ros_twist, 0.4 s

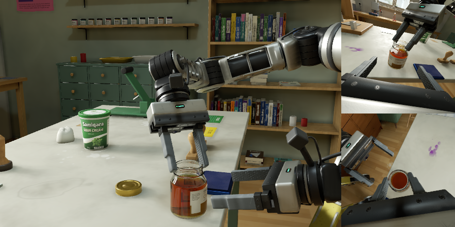R 539 -81 98, 10 58 -81, 98 -17 0, 52. L 494 -15 65, 55 -80 -24, -82 -57 0, 110. Camera 863 429 325, -48 -85 -21, -87 49 -1

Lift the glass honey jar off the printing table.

right_twist: {linear: {x: 0.000, y: 0.000, z: -0.003}, angular: {x: 0.00, y: 0.00, z: 0.00}}
right_gripper: {position: 0.088}
left_twist: {linear: {x: 0.000, y: 0.000, z: 0.000}, angular: {x: 0.00, y: 0.00, z: 0.00}}
left_gripper: {position: 0.110}
